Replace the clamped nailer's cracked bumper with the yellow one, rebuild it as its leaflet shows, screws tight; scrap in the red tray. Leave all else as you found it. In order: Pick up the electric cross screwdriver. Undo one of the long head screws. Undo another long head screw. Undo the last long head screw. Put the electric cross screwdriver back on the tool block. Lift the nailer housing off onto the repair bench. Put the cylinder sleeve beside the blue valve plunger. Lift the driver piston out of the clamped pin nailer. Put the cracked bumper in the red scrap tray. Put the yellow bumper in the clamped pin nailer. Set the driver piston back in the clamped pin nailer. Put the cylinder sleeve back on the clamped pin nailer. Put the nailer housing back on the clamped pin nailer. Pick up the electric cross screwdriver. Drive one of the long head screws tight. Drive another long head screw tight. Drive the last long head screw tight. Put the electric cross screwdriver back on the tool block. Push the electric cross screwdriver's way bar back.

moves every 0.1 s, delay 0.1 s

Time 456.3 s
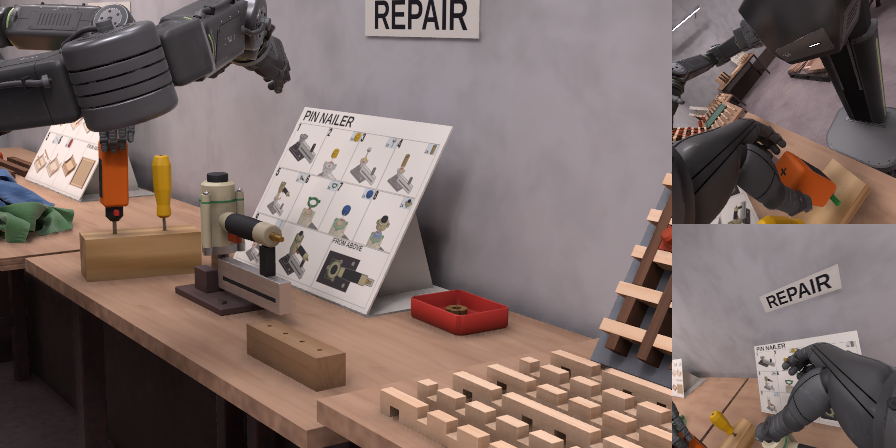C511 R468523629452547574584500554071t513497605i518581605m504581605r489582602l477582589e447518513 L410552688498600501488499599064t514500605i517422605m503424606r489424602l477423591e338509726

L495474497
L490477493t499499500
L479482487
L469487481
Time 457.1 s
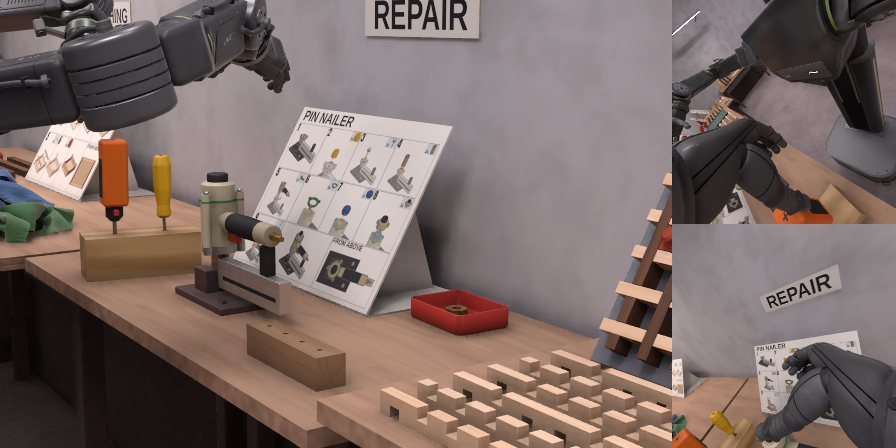C511 R468523629452547574584500554071t513497605i518581605m504581605r489582602l477582589e447518513 L397541680499600501488499599062t513498605i518423605m504423606r489423602l477422591e329506725

L480499487
L485499491
L491499494
hold
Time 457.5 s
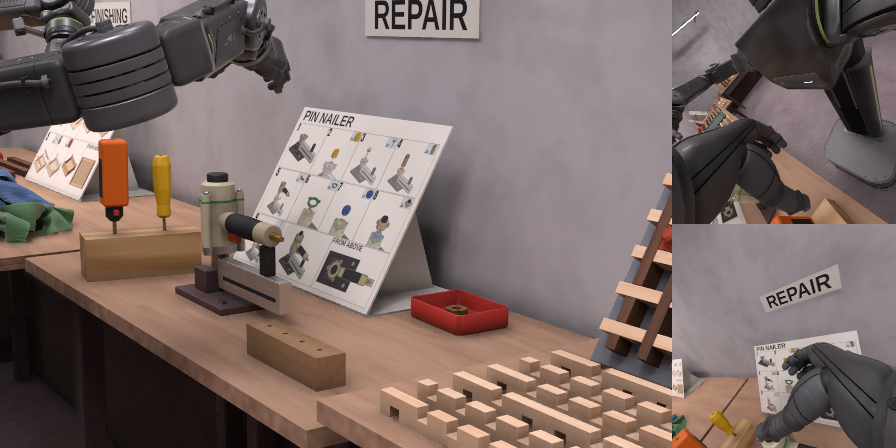C511 R468523629452547574584500554071t513497605i518581605m504581605r489582602l477582589e447518513 L391541676498600501488499599062t513498605i518423605m504423606r489423602l477422591e324507725

hold
hold
L499500500
hold
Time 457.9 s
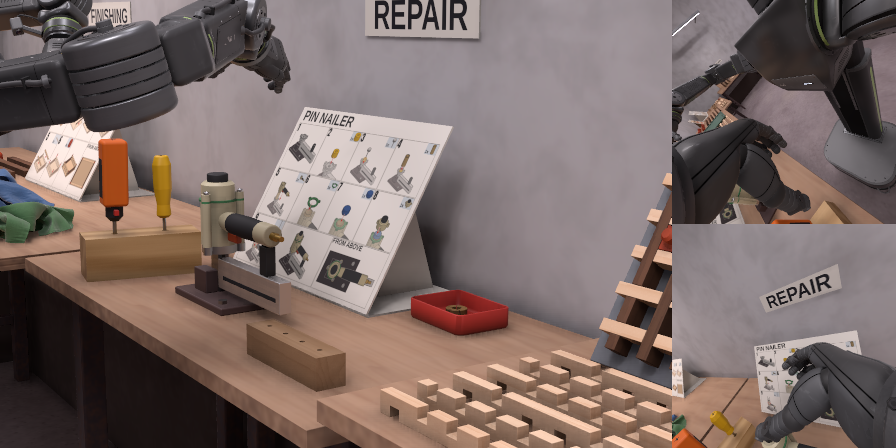C511 R468523629452547574584500554071t513497605i518581605m504581605r489582602l477582589e447518513 L391541676498600501488499599062t513498605i518423605m504423606r489423602l477422591e323507725

hold
hold
L499500500
hold
